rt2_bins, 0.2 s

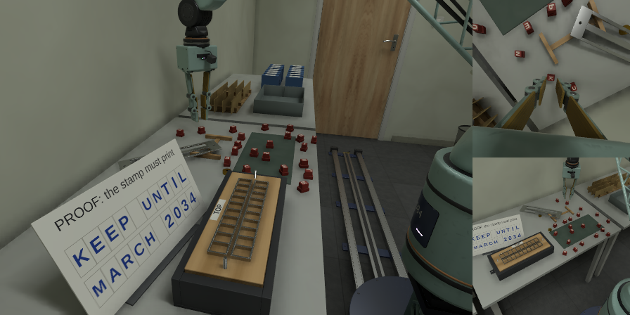R 865 -241 75, -2 2 -100, 62 78 0, 28. Base. Camera 511 770 413, 18 -88 -43, -98 -22 3

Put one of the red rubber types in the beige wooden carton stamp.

0 128 127 121 128 128 128 214 128 128 128
